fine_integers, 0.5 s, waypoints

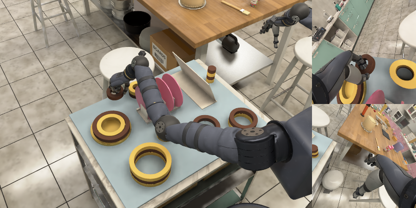R 661 -230 262, 0 0 -100, 100 0 0, 96, tips 15 -12 123, 21 106 124, 4 106 125, -13 107 122, -28 104 102. L 690 489 107, 0 0 -100, -52 -85 0, 16, tips 15 -31 124, 23 -62 125, 7 -62 125, -10 -41 60, -22 -40 54. Base. Camera -323 652 1128, 64 -21 -74, -31 -95 0
66055,-23019,26199,-22206,-22209,3,9600,1498,-1204,12306,2110,10564,12424,396,10633,12532,-1253,10668,12163,-2814,10436,10223,69028,48942,10737,30209,-8556,2,1640,1466,-3078,12438,2328,-6203,12530,656,-6232,12545,-1027,-4104,5995,-2151,-4011,5430,0,0,0

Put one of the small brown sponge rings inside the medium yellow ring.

66019,-23016,26220,-22212,-22215,2,9600,1492,-1200,12307,2112,10562,12425,393,10631,12533,-1256,10666,12164,-2816,10434,10224,58613,54580,9202,30213,-8561,-6,140,1588,-3627,12314,2288,-5930,12458,638,-5959,12450,-1048,-4129,5968,-2105,-4008,5427,3,6,-2
